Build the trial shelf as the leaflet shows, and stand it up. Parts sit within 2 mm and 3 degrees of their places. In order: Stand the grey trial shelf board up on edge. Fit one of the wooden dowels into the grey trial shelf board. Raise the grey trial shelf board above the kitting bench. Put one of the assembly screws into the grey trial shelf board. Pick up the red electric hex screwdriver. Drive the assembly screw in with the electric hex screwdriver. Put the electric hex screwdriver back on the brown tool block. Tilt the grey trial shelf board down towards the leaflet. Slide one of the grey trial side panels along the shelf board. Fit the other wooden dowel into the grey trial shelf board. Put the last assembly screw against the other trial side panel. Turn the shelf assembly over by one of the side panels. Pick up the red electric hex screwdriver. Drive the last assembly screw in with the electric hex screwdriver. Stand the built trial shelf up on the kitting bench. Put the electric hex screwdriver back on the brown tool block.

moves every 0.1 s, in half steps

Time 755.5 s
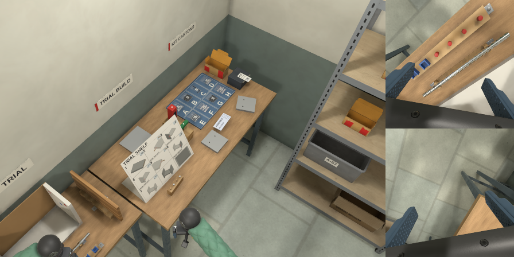C555 R504895377500600500400500500110e579857275 L365907352500600500400500500110e267869274

R500496498 L500498498
L500496498
R500492498e491498513 L500490498e507498509
R500484496e491490513 L500482498e509490509
R500476496e491484511 L500476496e507484509
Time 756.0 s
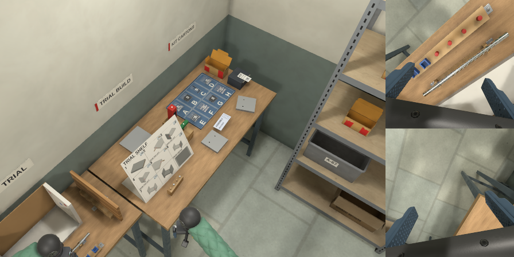C555 R504894377500600500400500500110e579855275 L365906353500600500400500500110e267868274

R500470496e489480513 L500472496e507480509
R500464498e489472513 L500466498e507472509
R500460498e489468513 L500460498e507466511
R500452498e489462513 L500452498e509462511
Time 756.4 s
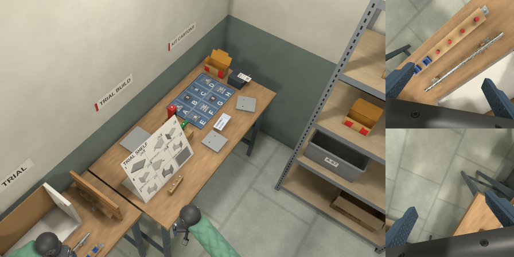C555 R504887377500600500400500500110e579848275 L365899352500600500400500500110e267861274

R500448498e489462513 L500448498e509462511
R500446498e487460513 L500446498e509460511
R500452498e489462513 L500452498e509462509
R500458498e489464513 L500458498e507464509
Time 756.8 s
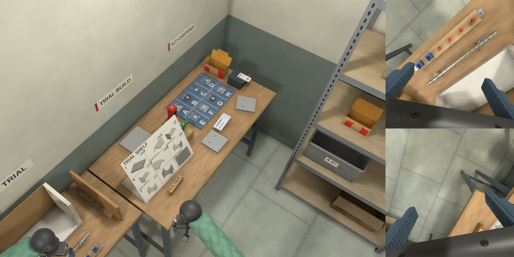C555 R504876377500600500400500500110e579839275 L365888352500600500400500500110e267851274

R500460498e489466513 L500460498e507466511
R500456498e489464513 L500458498e507464511
R500456496e489464513 L500456498e507464511
R500456496e489464513 L500454496e507462509
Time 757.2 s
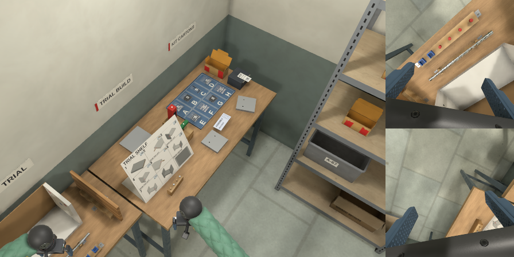C555 R504868377500600500400500500110e579830275 L365880353500600500400500500110e267843274

R500456498e489464513 L500456496e507464509
R500454498e489464515 L500456498e509464511
R500454498e489462515 L500456498e509462511
R500452498e489460513 L502452498e509460511
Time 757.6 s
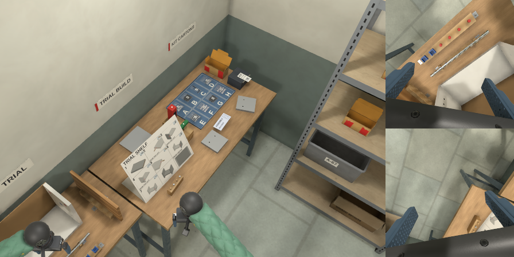C555 R504858377500600500400500500110e579821275 L365870352500600500400500500110e267833274

R500456496e489462513 L500454498e509462511
R500458496e489464513 L500458498e509464511
R500456498e489464515 L500458498e507464511
R498454498e487462515 L500454496e509462511
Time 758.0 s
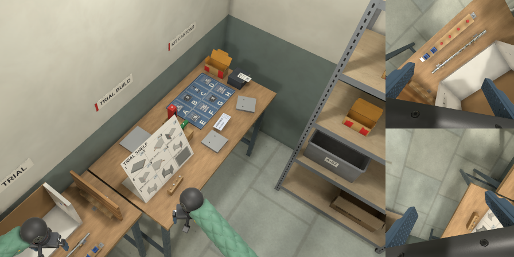C555 R504849377500600500400500500110e579812275 L365861353500600500400500500110e267824274

R498454496e487462515 L500454496e509462509
R500456496e489466513 L500456496e509464511
R500456498e489466515 L500458498e509466511
R500458498e489464515 L500458498e509464511
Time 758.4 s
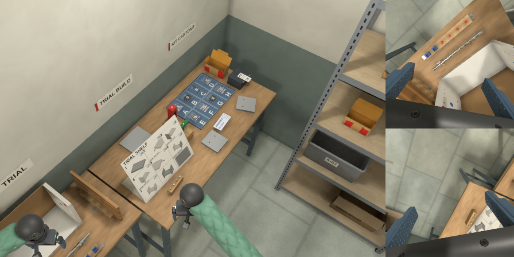C555 R504840377500600500400500500110e579803275 L365852352500600500400500500110e267815274

R500456498e487460513 L500454498e509462511
R500460496e489464513 L500458498e509466511
R500456496e489468515 L500458496e509466511
R500456498e487466515 L500458496e509464511
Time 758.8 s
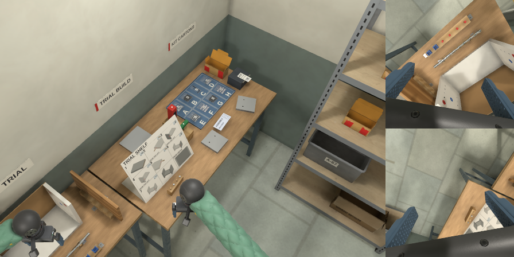C555 R504831377500600500400500500110e579794275 L365843352500600500400500500110e267807274

R500458498e487464515 L500458498e509464511
R500458496e487464515 L500458498e509466513
R500454496e487462515 L500454498e509464513
R500454496e487462515 L500454496e509462511
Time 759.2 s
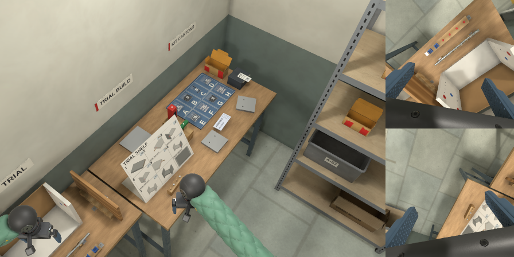C555 R504823377500600500400500500110e579785275 L365834353500600500400500500110e267798274

R500456496e487464515 L500456496e509462511
R500458498e487466515 L500458496e509464513
R500456498e487464515 L500456498e509464513
R500454498e487462515 L500456498e509462513
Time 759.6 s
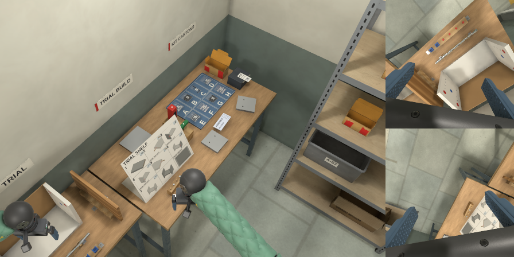C555 R504814377500600500400500500110e579776275 L365825352500600500400500500110e266789274

R500454496e487462515 L500456498e509462513
R500452496e487462515 L500454496e509462513
R500452496e485460515 L500450496e509460513
R500454496e485460515 L500452496e511460513
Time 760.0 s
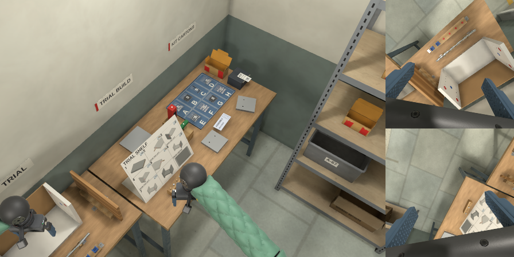C555 R504804377500600500400500500110e580767275 L365816352500600500400500500110e266779274

R500460496e486466517 L500460496e509464513
R500464498e488468517 L500466498e509466513
R500470498e488470517 L500472498e509472513
R500480496e487482515 L500480498e509482513
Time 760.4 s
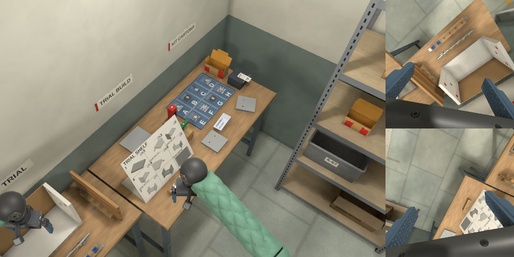C555 R504797377500600500400500500110e580758275 L365809352500600500400500500110e266771274

R500486496e487492515 L500484498
hold
hold
hold
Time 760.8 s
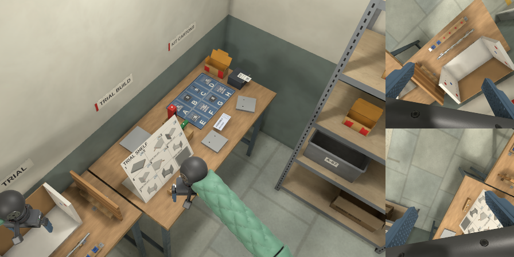C555 R504796377500600500400500500110e580757275 L365808353500600500400500500110e266769274

R483526469500516500500
R468558441500532500500
R464570431500538500500
R464568431500538500500e508518499
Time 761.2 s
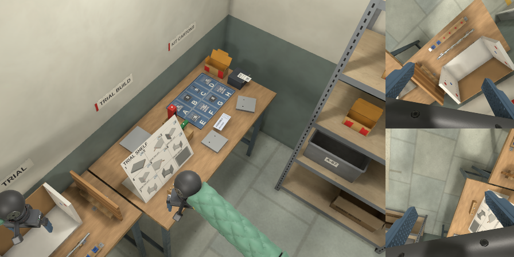C555 R499806367500600500402500519110e584760272 L365807353500600500400500500110e266769274

R464570431500538500500e506518501
R462570431500538500500e504518504
R462572431500538502500e503520506
R466564437500540502500
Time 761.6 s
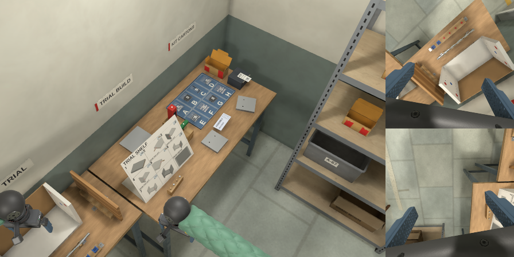C555 R491823353500600500411500546110e587763269 L365807353500600500400500500110e266769274

R478538460500556500500
R493512485498576500500e487496513
R498496496500592500500e487488511
R500494498500602500500
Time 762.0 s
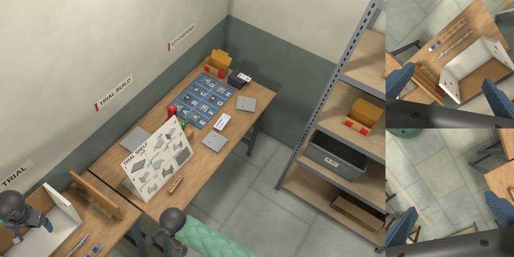C555 R488828348500600500448500585110e587763269 L365807353500600500400500500110e266769274

R500496498500608500500e487486509
R500496498500608500500
R500494496500610500500e485482509
R500496496500610500500 L500496496
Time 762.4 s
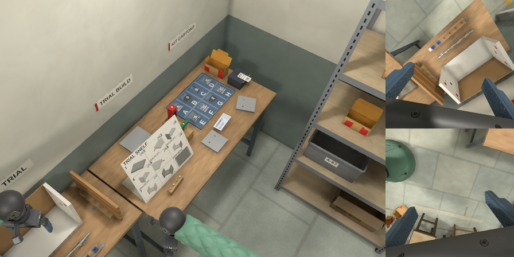C555 R488828348500600499526500597110e586759268 L365807353500600500400500500110e266769274

R500498496502610500500e485482509
R500498498502608500500
R500494498500608500500e485482509
R500496498500606500500
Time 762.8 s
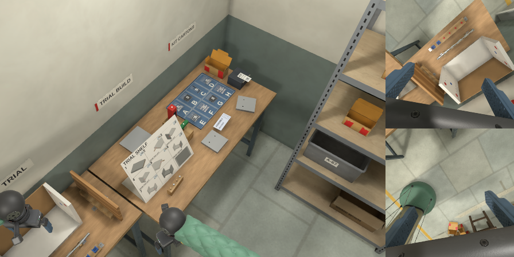C555 R488828348500600500588500547110e585755268 L365807352500600500400500500110e266769274

R500496498500598500500e483480510
R500498496500584500500
R500496496500550500500
R500496496500518500500
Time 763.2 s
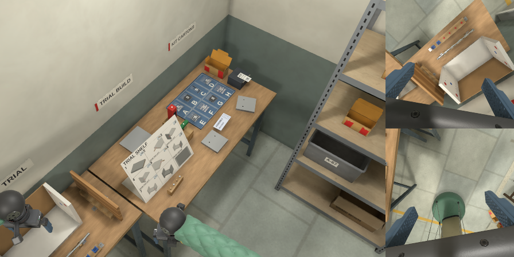C555 R488828348500600500600500490110e584751267 L365807353500600500400500500110e266769274

hold
R502498498
hold
hold
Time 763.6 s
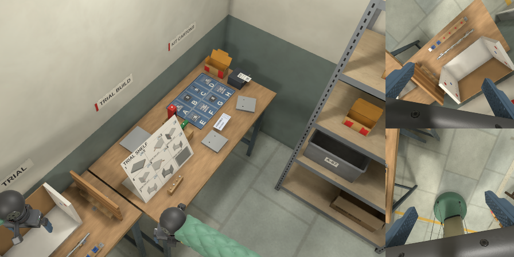C555 R488828348500600500599500489110e584751267 L365807353500600500400500500110e266769274

R500496496
R499494494
hold
hold
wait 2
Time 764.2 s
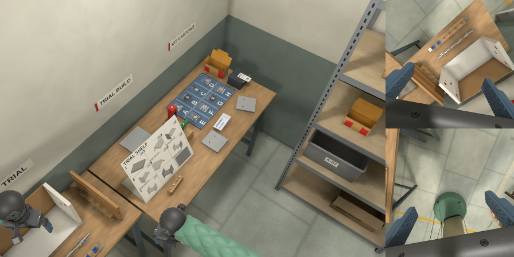C555 R488827347500600500599500489110e584751267 L365807352500600500400500500110e266769274

B501498501
B503495502
B505493504
B506491505
